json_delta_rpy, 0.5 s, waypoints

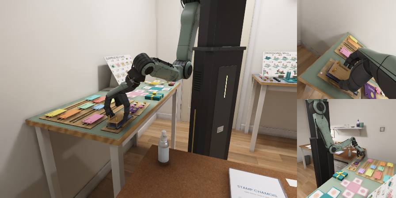R -15 498 44, 0 0 -100, 78 63 0, 52, tips 20 20 149, 31 90 150, 8 91 150, -14 51 67. Base. Camera -705 721 342, 84 -46 -30, -49 -87 -1

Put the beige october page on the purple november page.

{"arm": {"position": {"x": 0.0, "y": 0.2, "z": -12.5}, "rotation": {"roll": 0.1, "pitch": 0.0, "yaw": 0.0}, "grip": 0.32, "thumb": {"thumb_x": 0.0, "thumb_y": 5.0, "thumb_z": 0.0}, "index": {"index_x": 0.0, "index_y": -3.0, "index_z": 0.0}, "middle": {"middle_x": 0.0, "middle_y": -3.0, "middle_z": 0.0}, "ring": {"ring_x": 0.0, "ring_y": -0.4, "ring_z": 0.2}}}
